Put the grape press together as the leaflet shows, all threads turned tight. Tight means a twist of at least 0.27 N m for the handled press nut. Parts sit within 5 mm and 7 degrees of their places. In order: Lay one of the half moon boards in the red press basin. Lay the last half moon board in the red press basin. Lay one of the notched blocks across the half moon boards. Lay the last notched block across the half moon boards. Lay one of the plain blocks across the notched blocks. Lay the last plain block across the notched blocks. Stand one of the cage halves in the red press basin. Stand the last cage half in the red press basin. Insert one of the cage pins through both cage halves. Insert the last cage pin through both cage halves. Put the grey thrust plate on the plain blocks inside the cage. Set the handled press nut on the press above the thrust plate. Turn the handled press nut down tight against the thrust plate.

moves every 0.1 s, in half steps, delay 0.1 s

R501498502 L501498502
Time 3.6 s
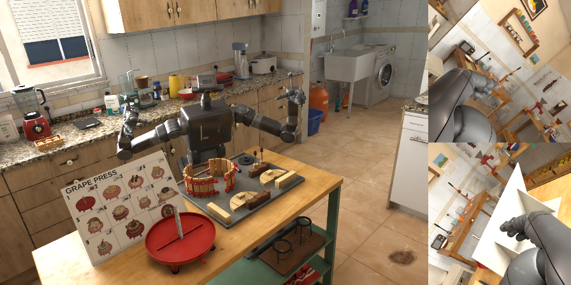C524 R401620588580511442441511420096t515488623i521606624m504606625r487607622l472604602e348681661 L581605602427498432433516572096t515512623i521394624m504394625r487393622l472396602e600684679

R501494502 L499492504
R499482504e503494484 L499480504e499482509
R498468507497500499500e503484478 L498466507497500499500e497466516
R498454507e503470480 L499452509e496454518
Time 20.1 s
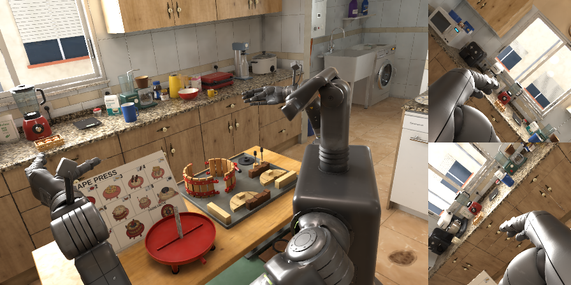C524 R528580538402512481482511598096t515488623i521606624m504606625r487607622l472604602e610645532 L416566398501498600599516500096t515512623i521394624m504394625r487393622l472396602e471641329

hold
hold
hold
hold
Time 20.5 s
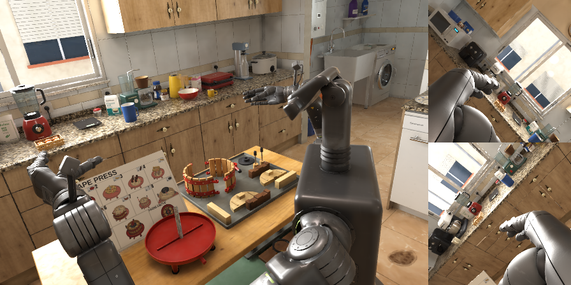C524 R529580539402511481482511598096t515488623i521606624m504606625r487607622l472604602e610645532 L417565398501498600599516500096t515512623i521394624m504394625r487393622l472396602e471641329

hold
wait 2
Ri499500500m500493500r500499500
Ri497500500m500467494r500480501l501492504
Ri495500500m501444473r501448487l503463506
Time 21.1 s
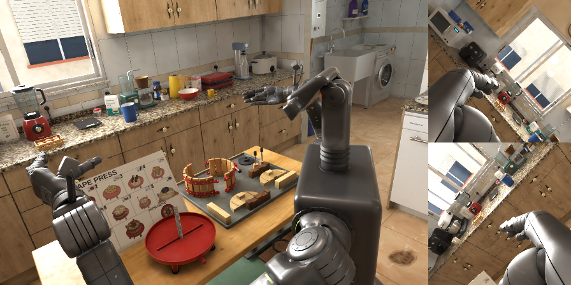C524 R529580539402511481482511598096t515488623i521606624m504605625r487606622l472604602e610645532 L417565398501498600599516500096t515512623i521394624m504394625r487393622l472396602e471641329

Ri495500500m502449457r502437457l507439486
Rm501471460r502457447l506446461
Rr502485460l505472455
Rr501498486l501496473
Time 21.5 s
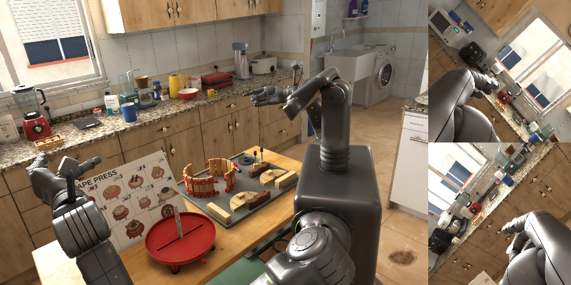C524 R529580539402511481482511598072t515488623i516605624m505545586r489541584l478544591e610645532 L417565398501498600599516500096t515512623i521394624m504394625r487393622l472396602e471641329

Rm501500494r500500498l500500491
Rr500500498
Rr500500498l500500498
Rr500500498
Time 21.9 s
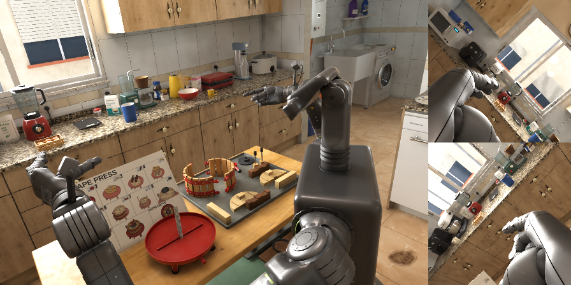C524 R529580539402511481482511598072t515488623i515605624m506544575r490540569l479539564e610645532 L417565398501498600599516500096t515512623i521394624m504394625r487393622l472396602e471641329

Rr500500498l500500498
Ri500498501l500500497
R497490497498498501500t500506502i500488502
R494478494494496502500t500511501i500483501
R483472483486488507500t500511501
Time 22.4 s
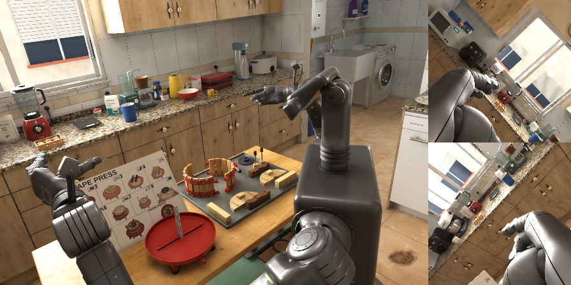C524 R529580539403511481482511598069t515489623i515602625m507544574r490540566l478539560e610644533 L417565398501498600599516500096t515512623i521394624m504394625r487393622l472396602e471641329

R471478466471478515500t500511500i500490500
R461484450456466518500t500511500i500489500
R459486440444456520500t500512500i500487500
R464484434433452522500t500511500i500488500
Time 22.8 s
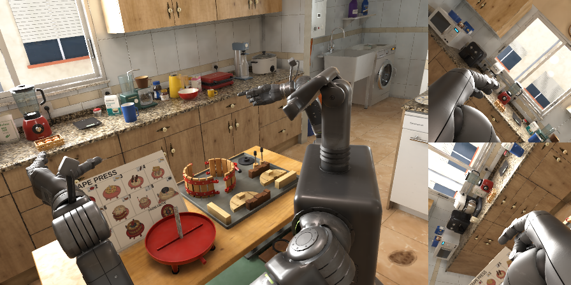C524 R524575532406498466466527590046t515503625i515584625m507544574r490540566l478539559e609641535 L417565398501498600599516500096t515512623i521394624m504394625r487393622l472396602e471641329

R474486435428452519500t500510500i500495500
R485488440426452514500t500510500i500496500
R491488446426452512500t500502500i500495500r500501500e488528491
R498488454424454508500t501514498i502481496m500500498r500501498l501501498
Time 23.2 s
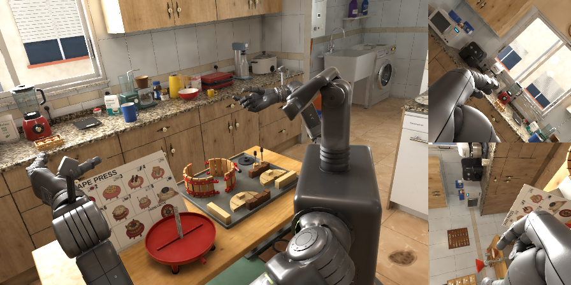C524 R519571517426460446434560546026t515518625i515573625m507544574r490540566l478539559e605644535 L417565398501498600599516500096t515512623i521394624m504394625r487393622l472396602e471641329

R504490463423456504500t500502500i499500500m499500500r500501500l501500500
R508490474422458503500t500509499i500496499
R508490487422460503500t499497501i499510502r500500501
R505488502422464501500m500500501
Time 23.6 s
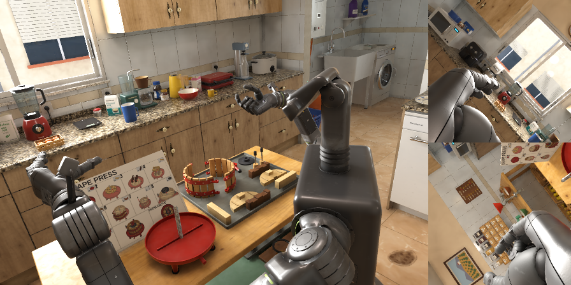C524 R520567511443430457427567487015t515525624i515566624m506544574r490541566l479539559e603651532 L417565398501498600599516500096t515512623i521394624m504394625r487393622l472396602e471641329

R501486515418466498500
R496488531418470496500
R490496544417476494500
R484510561414482493500
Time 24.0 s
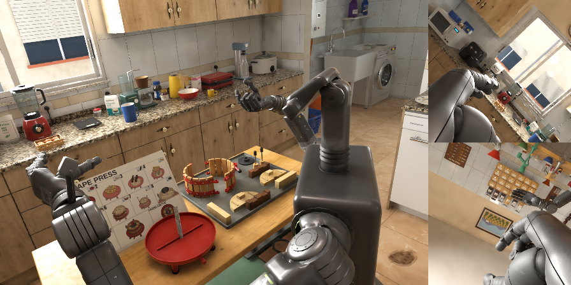C524 R521565515448416486435550442021t515522625i515571626m506544574r490540566l479539559e601658528 L417565398501498600599516500096t515512623i521394624m504394625r487393622l472396602e471641329

R477524576414490491500
R472544589415498488500
R469562598415504488500
R473578603414508491500
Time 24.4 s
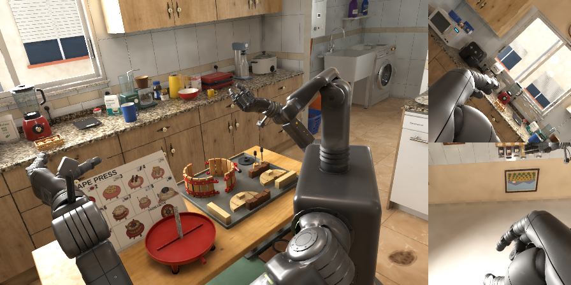C524 R515572534441429537443504418021t515522625i515572626m506544574r490540566l479539559e607660524 L417565398501498600599516500096t515512623i521394624m504394625r487393622l472396602e471641329

R479588601416512492500
R489598593419514493500
R495606587420516497500e562430501
R504610577422520501500e538454499
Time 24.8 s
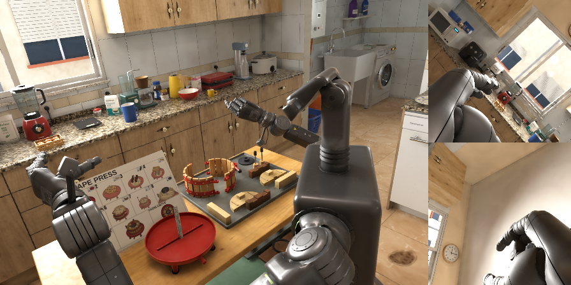C524 R511592556442466574436462433021t515522625i515572626m506544574r490540566l479539559e623650523 L417565398501498600599516500096t515512623i521394624m504394625r487393622l472396602e471641329

R509618571422522503500e525472498
R512622557421518505500e518484496
R512622540418512508500
R510620522414508508500
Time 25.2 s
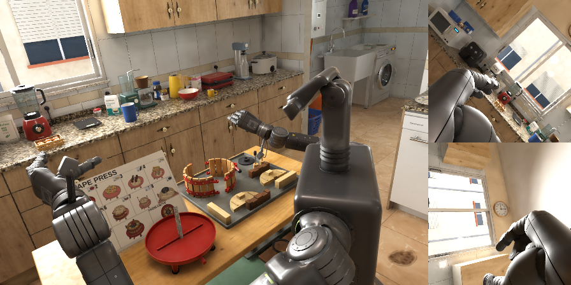C524 R513618570453511587431433472021t515522625i515572626m506544574r490540566l479539559e628644522 L417565398501498600599516500096t515512623i521394624m504394625r487393622l472396602e471641329

R506612504412506508500
R502602489412504508500e509474507
R502594476412502508500
R501584461412502508500
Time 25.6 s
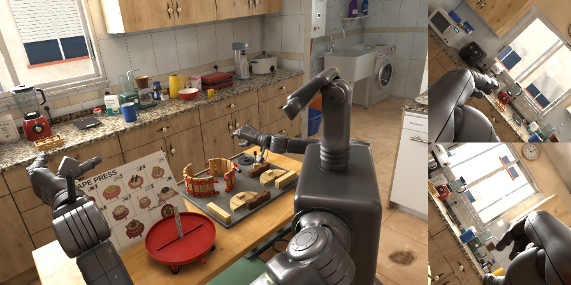C524 R515643570454559566435426520021t515521625i515572626m506544574r490540566l479539559e630642522 L417565398501498600599516500096t515512623i521394624m504394625r487393622l472396602e471641329

R498574448411502507500
R497574433410500505500e505470509
R497576422412498504500e505484502
R499576415414498503500e502504495
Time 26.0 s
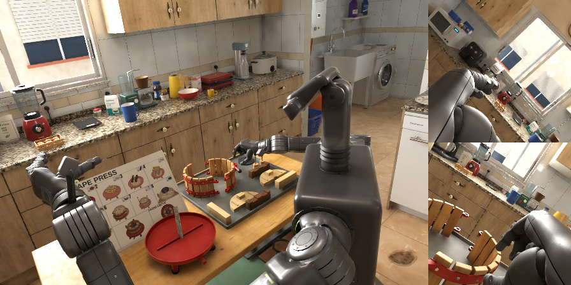C524 R515661557451585520439450561021t515521625i515572626m506544574r490540566l479539559e632637523 L417565398501498600599516500096t515512623i521394624m504394625r487393622l472396602e471641329

R498574411416498503500e501502497
R499564420426498501500e501494502
R499558432437498502500e499506498
R500548453458498500500e498516494
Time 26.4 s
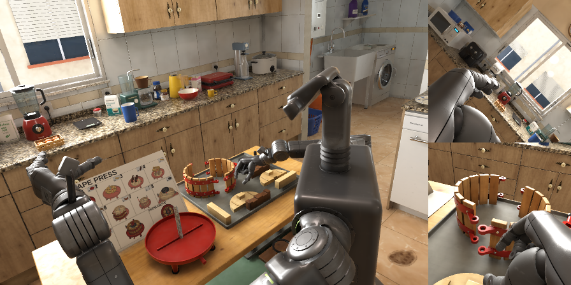C524 R515675538450582472438489578021t515521625i515572626m506544574r490540566l479539559e632637523 L417565398501498600599516500096t515512623i521394624m504394625r487393622l472396602e471641329

R499536475478498499500e498516494
R499522492494500500500e497506499
R499510498498500501500e500502500
hold
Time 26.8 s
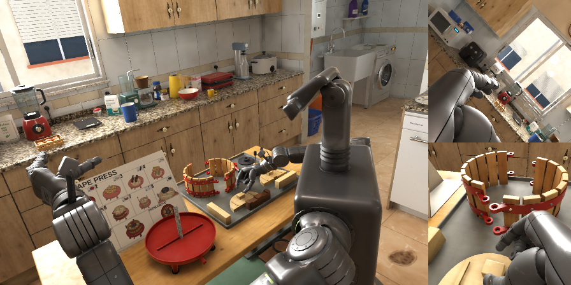C524 R515682533450577460438500578021t515522625i515572626m506544575r490540566l479539559e632639522 L417565398501498600599516500096t515512623i521394624m504394625r487393622l472396602e471641329

hold
hold
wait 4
R497506499
R497516497
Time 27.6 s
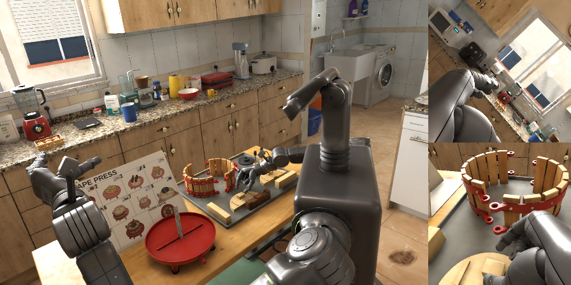C524 R515682533450577460438500578021t515522625i515572626m506544574r490540566l479539559e632639522 L417565398501498600599516500096t515512623i521394624m504394625r487393622l472396602e471641329

R497524499
R500528500
R500524500
R499516498
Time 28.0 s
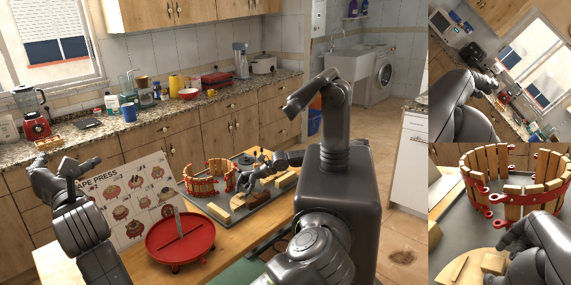C524 R514687533450577460438500578021t515522625i515572626m506544574r490540566l479539559e631641521 L417565398501498600599516500096t515512623i521394624m504394625r487393622l472396602e471641329

hold
R500502500
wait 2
Rt500507500i499494500
hold
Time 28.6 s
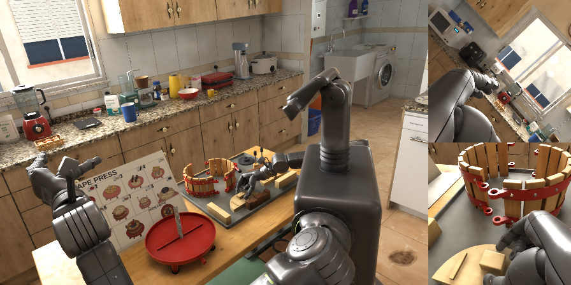C524 R514689533450576460438500578021t515522625i515572626m506544574r490540566l479539559e631642521 L417565398501498600599516500096t515512623i521394624m504394625r487393622l472396602e471641329

Rt500507500i500494500
Rt500506500i501493500
Rt500503500i501494500
Rt500502499i500497499
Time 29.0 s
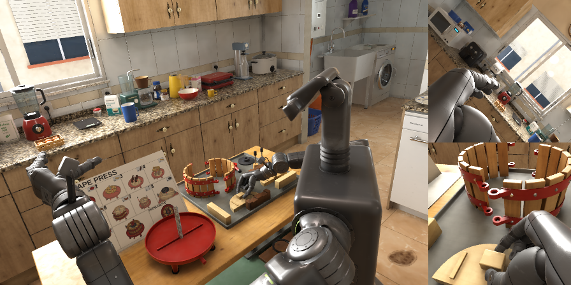C524 R514689533450577460438500578011t515528625i515565626m506544574r490540566l479539559e631642521 L417565398501498600599516500096t515512623i521394624m504394625r487393622l472396602e471641329

Rt501508497i501492497m500500499r500500499l500500499
Rt501514496i501488496m500500497r500500497l500500498
Rt501516495i502485495l500500497
Rm500500497r500500497
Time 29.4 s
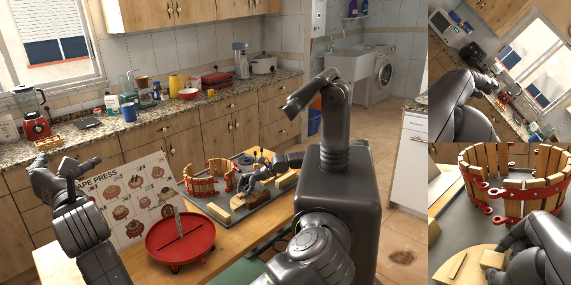C524 R514689533450577460438500578010t515529624i515563625m506544574r490540565l479539558e631642521 L417565398501498600599516500096t515512623i521394624m504394625r487393622l472396602e471641329

Rm500500497r500500497l501501497e500510494
Rt502515496m500500497r500500497e499534479
R500498500m500500497r500500497l501501498e499554467
Rm500500497r500500497l500500498e494564460
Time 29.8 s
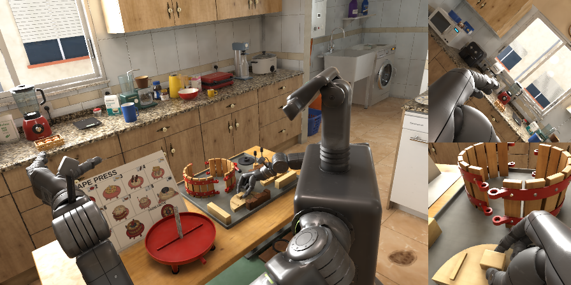C524 R514689533450577460438500578009t515530624i515563625m506544569r490540561l479540555e631645519 L417565398501498600599516500096t515512623i521394624m504394625r487393622l472396602e471641329

Re488568455
Rm500500497r500501497l500500498e484566455
R499490498e485546469
R499478498m500500497l500501499e492516490
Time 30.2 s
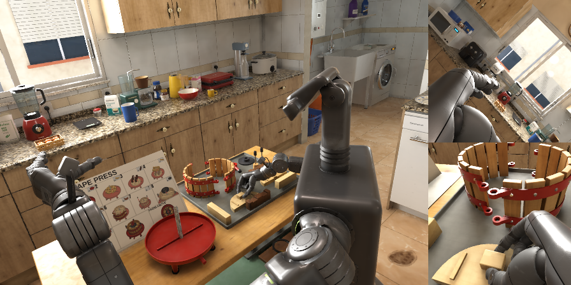C524 R514689533450576460438500578009t515530624i515563625m506544567r491540558l479540553e629658511 L417565398501498600599516500096t515512623i521394624m504394625r487393622l472396602e471641329

R493460498e493496511
R486444497m500501498r499501499l500501499e487488524
R468428493
R448416485
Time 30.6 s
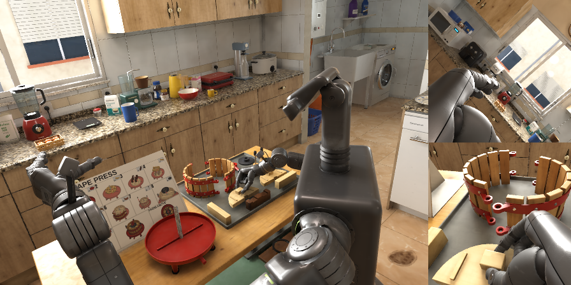C524 R513680532450577460438500578009t515530624i515563625m506545563r490542556l478541551e628660511 L417565398501498600599516500096t515512623i521394624m504394625r487393622l472396602e471641329

R432412478
R424414472
R415442465
R405478455
